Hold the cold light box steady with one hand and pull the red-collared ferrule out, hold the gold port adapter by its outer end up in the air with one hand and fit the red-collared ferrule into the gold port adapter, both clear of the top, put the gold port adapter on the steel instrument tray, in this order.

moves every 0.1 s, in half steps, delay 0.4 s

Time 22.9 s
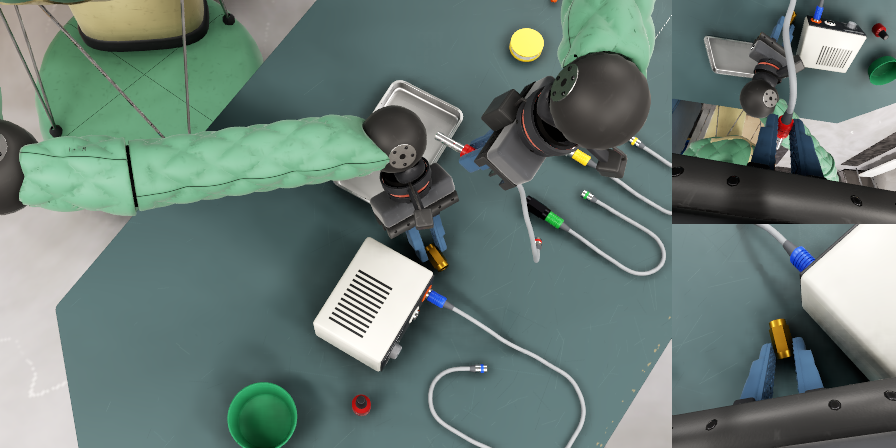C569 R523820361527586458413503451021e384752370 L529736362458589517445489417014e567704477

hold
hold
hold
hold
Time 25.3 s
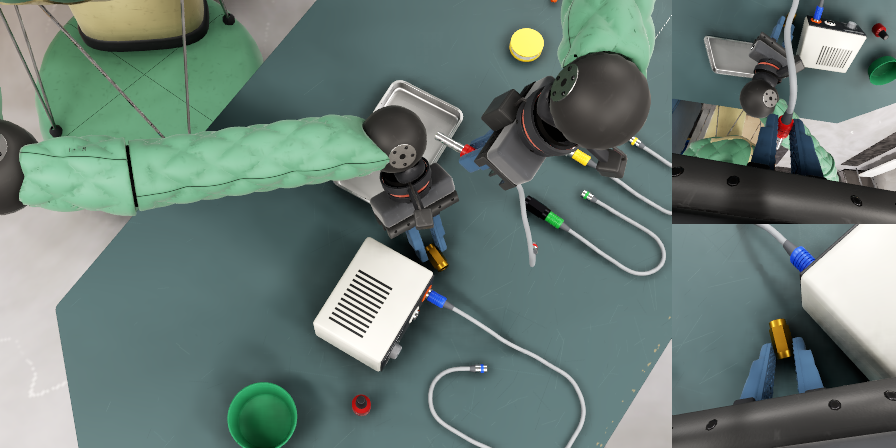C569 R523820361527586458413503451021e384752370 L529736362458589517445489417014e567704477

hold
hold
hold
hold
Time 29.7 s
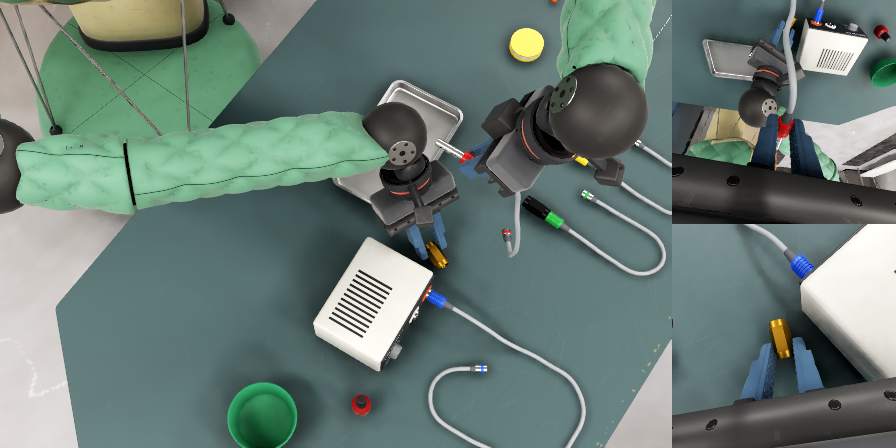C569 R523817361527587458413503451021e384750370 L529740361458589517444490418014e567705477

R477458530498476502500 L510592490505506497500e496512460
R480466528500478502500 L510594490503506496500
R482472525499482504500 L511596488503506496500
R488478520500488502500 L511588488503506496500
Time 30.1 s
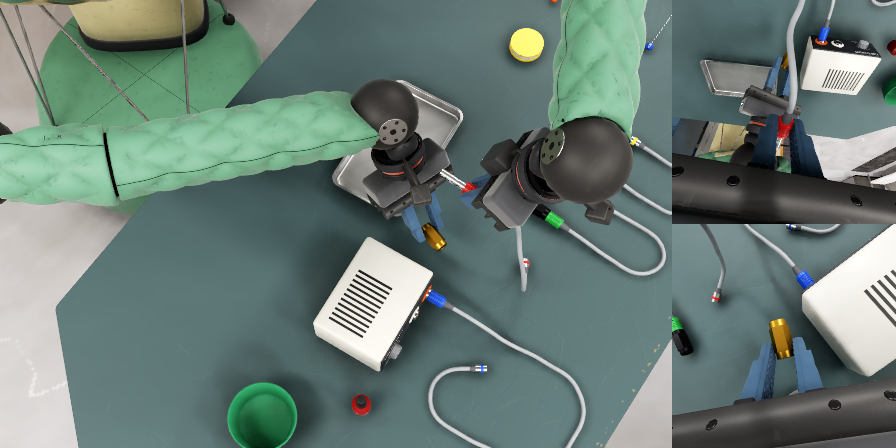C569 R521803365530587460418502443021e380743368 L532759358461589522440493420014e567706473

R491484512500492500500 L508586491503506496500
R494490507500496500500 L500570500503504496500
L492552509502504498500
L485526515
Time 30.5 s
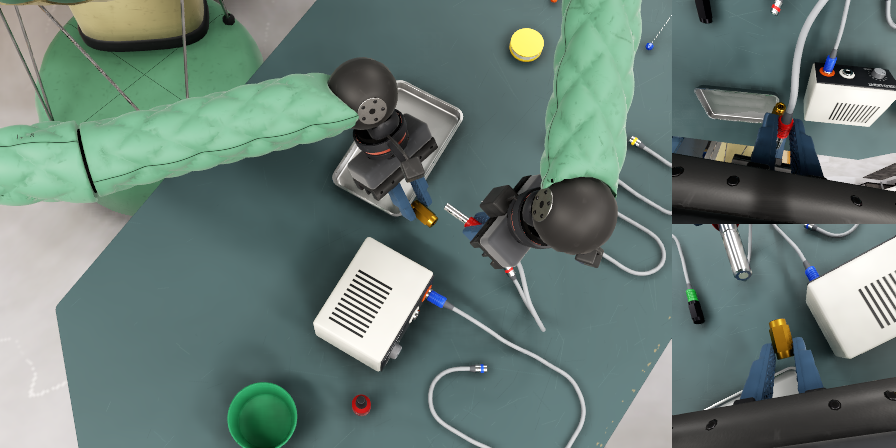C569 R517797370534587464428500431021e375739365 L534781355464589527436497423014e567709467

L480504516
L487494512
hold
L498496502
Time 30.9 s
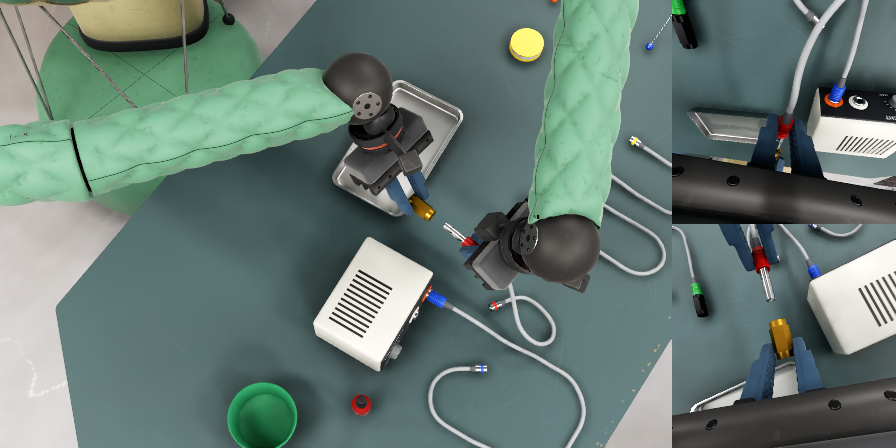C569 R516796371535587465430500429021e373738365 L534796355466589530433500425014e566710460

hold
R498496502
hold
hold
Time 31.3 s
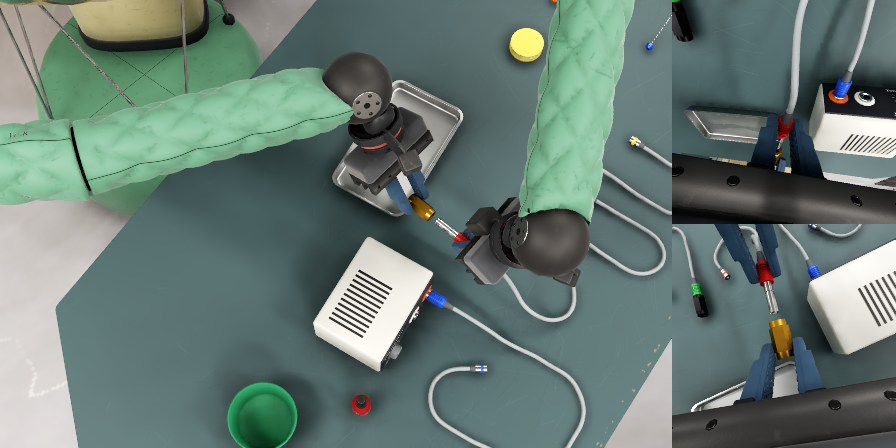C569 R516796371535587465430500429021e373738364 L532796357466589530433500425014e566711462

R499496504
hold
hold
hold
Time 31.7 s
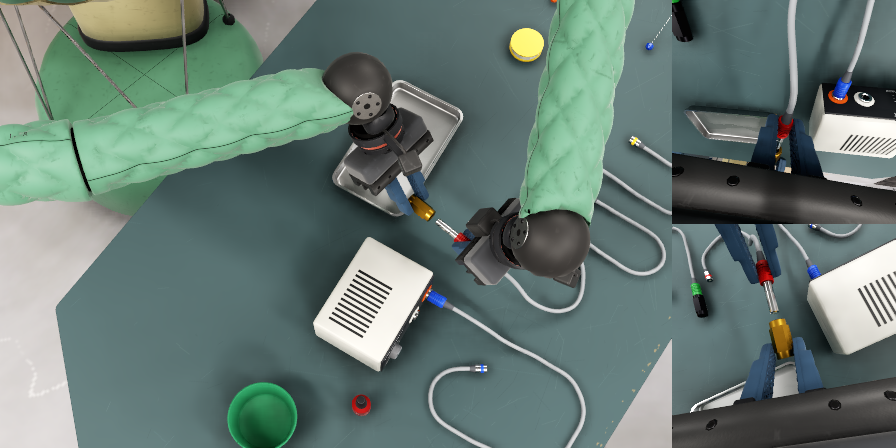C569 R516796371535587465430500429021e373738364 L532796357466589530433500425014e566711462

L494494507
L492494511
L492494511
L492496509
R498496502 L492496509
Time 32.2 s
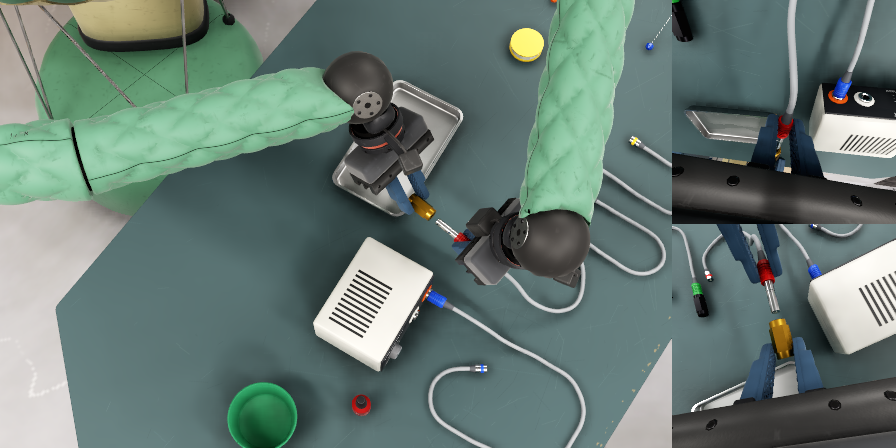C569 R516796372535587465430500429021e373738365 L532796357466589530433500425014e566711462

L492496509
L490496510
L490496510
hold
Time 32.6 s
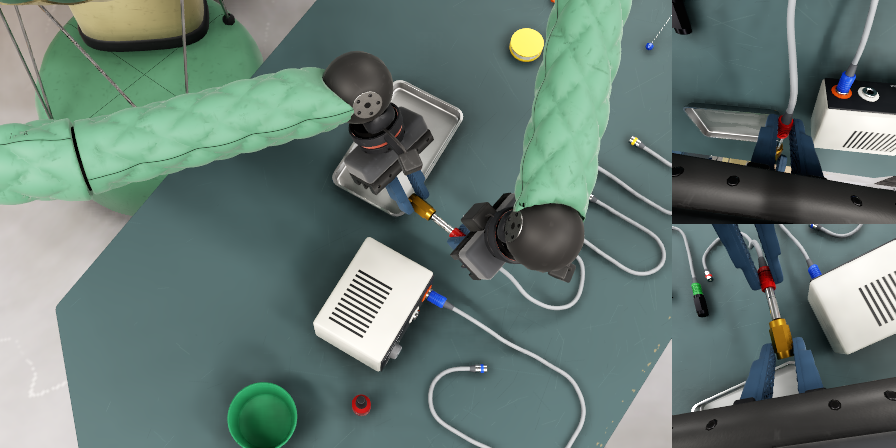C569 R516796372535587465430500429021e373738365 L531796359466589530433500425014e567711463

L497496504
hold
hold
L492496509
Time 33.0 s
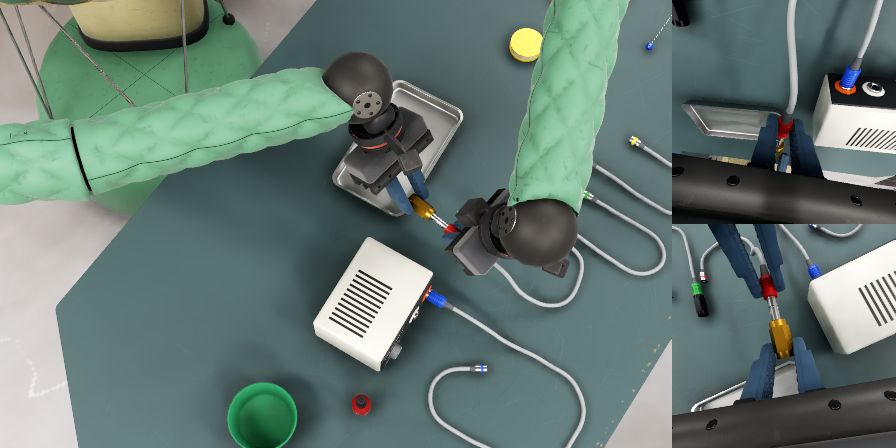C569 R516796372535587465430500429021e373738365 L529796360466589530433500425014e567712465

L485496513
L482496517
L480496518e502510498
L480496518
L477496520
L475498521
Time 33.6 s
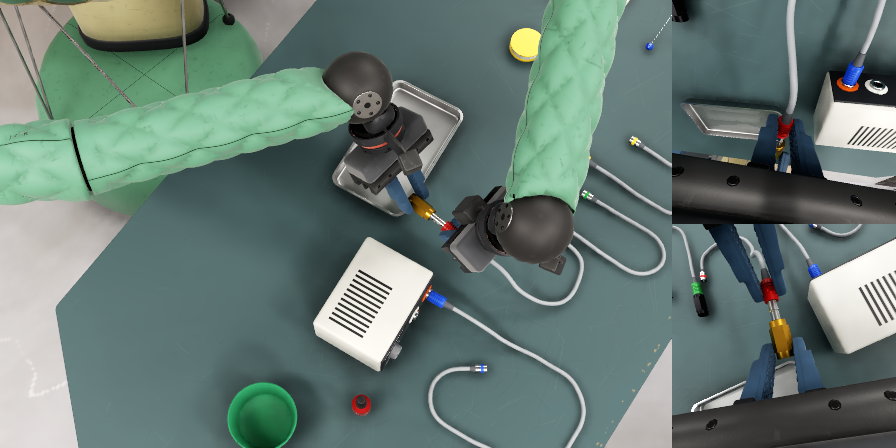C569 R516796372535587465430500429021e373738365 L528796361466589530433500425014e567712466

L477498520
hold
hold
L497498504
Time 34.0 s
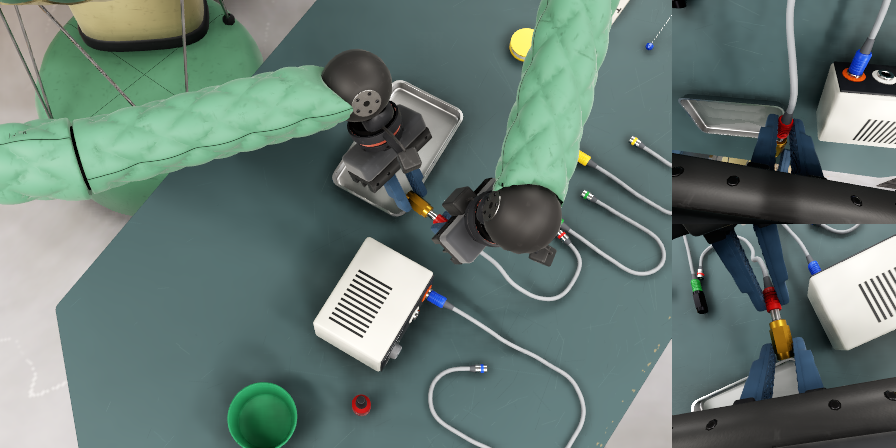C569 R516796372535587466430500429021e373738364 L525796364467590529433500426014e569714468

L502498498
L505498495
L505496495
hold
